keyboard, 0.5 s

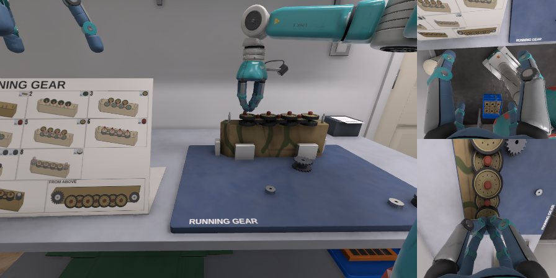R 120 96 520, -2 100 -1, -70 -2 -72, 0, tips 0 -7 124, 7 0 124, 0 7 124, -7 0 124. L -193 -35 190, 0 100 0, 73 0 68, 126, tips 0 73 123, 73 0 123, 0 -73 123, -73 0 123. Base. Head -43 21. Camera 1077, 0 36 93, 100 0 0

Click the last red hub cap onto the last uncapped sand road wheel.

R> d1 f4 x1 thumb 0 -2 0 ring -1 0 0
